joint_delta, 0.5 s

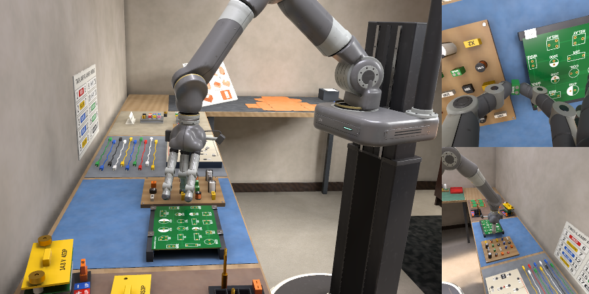R joints 17 43 17 101 -26 43 -59, 624 -36 73, 3 3 -100, 58 81 4, 9, tips 0 -17 176, 30 114 166, 0 15 178, -30 114 166. Torso joints 802. Base. Camera 1043 994 518, -43 -85 -29, -90 44 3

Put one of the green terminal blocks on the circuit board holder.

R481512533508464494421491t500504499i500500500m500493497r500500500 B500500500
